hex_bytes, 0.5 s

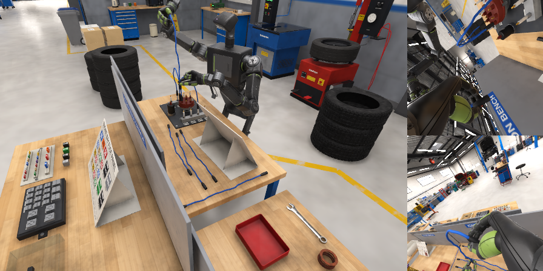R -202 216 1400, 39 40 -83, -91 2 -42, 10, tips 14 32 125, 24 56 125, 7 58 125, -10 43 55, -22 42 51. L -134 512 1213, -96 10 -25, 24 -7 -97, 8, tips 15 -34 124, 24 -59 125, 7 -56 125, -9 -41 57, -21 -40 53. Base. Camera 1708, 0 59 81, 100 0 0

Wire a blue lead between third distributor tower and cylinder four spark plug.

7FB7E67E0800800800FFF8008008008008008008008008008008008008008008007F27E37EE800800800FFF8008008008008008008008008007F67E67EC7FD7F57F32C68744A4
